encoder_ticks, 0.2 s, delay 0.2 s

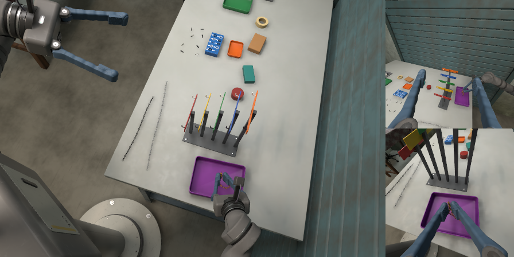R joints 6 46 -7 124 -138 81 -42, 498 -224 905, 48 54 -69, 76 -65 2, 7. L joints 74 49 -23 141 -127 91 6, 424 98 1334, 65 -70 -29, -75 -65 -11, 124. Camera 243 -268 1781, 33 25 -91, 70 -71 6
2116,2569,1963,3458,477,2972,1574,7,2889,2610,1792,3651,598,3082,2113,124

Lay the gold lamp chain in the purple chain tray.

2049,2509,1920,3453,388,2913,1588,0,2889,2610,1792,3651,598,3082,2113,124
